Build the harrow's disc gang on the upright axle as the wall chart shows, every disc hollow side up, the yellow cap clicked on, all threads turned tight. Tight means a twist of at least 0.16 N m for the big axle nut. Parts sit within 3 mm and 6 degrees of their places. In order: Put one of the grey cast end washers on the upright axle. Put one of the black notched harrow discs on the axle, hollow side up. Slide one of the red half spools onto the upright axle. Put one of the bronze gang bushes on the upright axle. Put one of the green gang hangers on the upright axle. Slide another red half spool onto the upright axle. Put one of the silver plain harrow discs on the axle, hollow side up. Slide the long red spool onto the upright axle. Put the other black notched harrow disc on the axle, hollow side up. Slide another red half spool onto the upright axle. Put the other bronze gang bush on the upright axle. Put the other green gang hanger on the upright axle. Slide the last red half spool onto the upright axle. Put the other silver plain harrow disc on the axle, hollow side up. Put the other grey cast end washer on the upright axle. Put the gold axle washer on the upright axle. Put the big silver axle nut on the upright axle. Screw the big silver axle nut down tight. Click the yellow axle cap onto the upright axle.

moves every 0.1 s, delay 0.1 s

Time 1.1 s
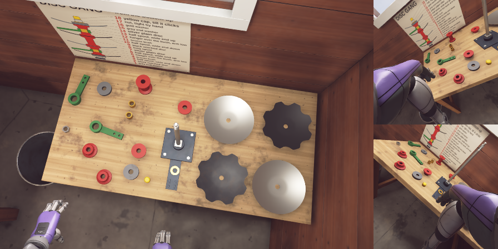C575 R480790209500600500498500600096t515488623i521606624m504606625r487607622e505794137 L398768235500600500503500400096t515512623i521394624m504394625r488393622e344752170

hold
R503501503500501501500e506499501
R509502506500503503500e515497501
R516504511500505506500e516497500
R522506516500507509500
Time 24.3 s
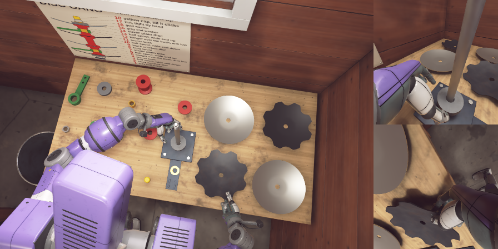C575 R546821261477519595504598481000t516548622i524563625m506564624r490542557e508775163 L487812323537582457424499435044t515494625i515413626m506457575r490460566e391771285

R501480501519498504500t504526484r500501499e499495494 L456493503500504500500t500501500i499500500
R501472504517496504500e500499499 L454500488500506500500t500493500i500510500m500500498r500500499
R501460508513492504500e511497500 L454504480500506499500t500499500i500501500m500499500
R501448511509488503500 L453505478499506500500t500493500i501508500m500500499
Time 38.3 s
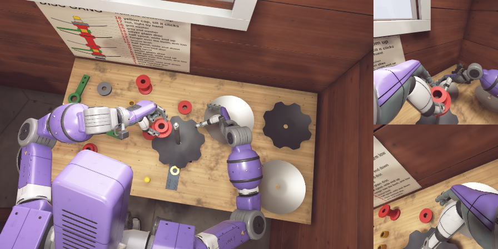C575 R521791337423562514545538581096t515488623i524606624m507606626r490540566e554763235 L485733311549582471449500414021t515479624i514429625m506455563r490457556e386736303

R496519520509486491500 L519504509
R497520520509486491500 L509503505
R496520520509486491500
R496521520509486492500
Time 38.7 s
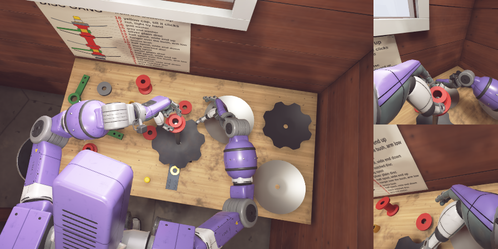C575 R520800345430571506530521593096t515488623i524606624m507606626r490540566e548765244 L494735315549582472451499413021t515479624i514429625m506455563r490457556e394736305

R497521520509486492500
R497521519508486492500 Lt502475493
R497519517507486493500
R498514514506489494500
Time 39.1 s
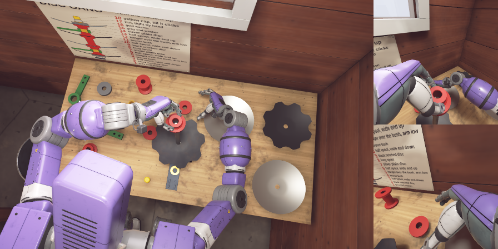C575 R519809354437578501510507599096t515488623i524606624m507606626r490540566e539765256 L494735315550582472451499413021t515479624i514429625m506455563r490457556e394736304

R498510510504493495500
R499505504502496497500
R500502501
hold
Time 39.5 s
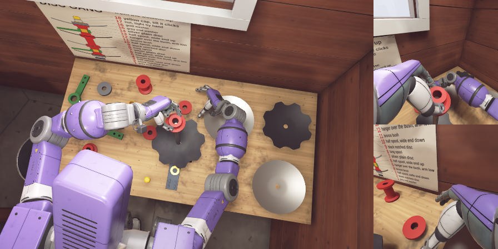C575 R518814358443582498497500600096t515488623i524606624m507606626r490540566e533762264 L494735315550582472451500413021t514479624i514429625m506455563r490457556e394736304

hold
L500505500
L501512499
L501517499
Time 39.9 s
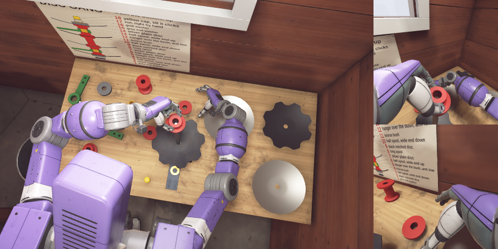C575 R518814358443582498498500600096t515488623i524606624m507606626r490540566e533762264 L494737315550582472451499413021t514479624i514429625m506455563r490457556e393737304

L500518500
L499521500
L499527500
L500536500e491520491
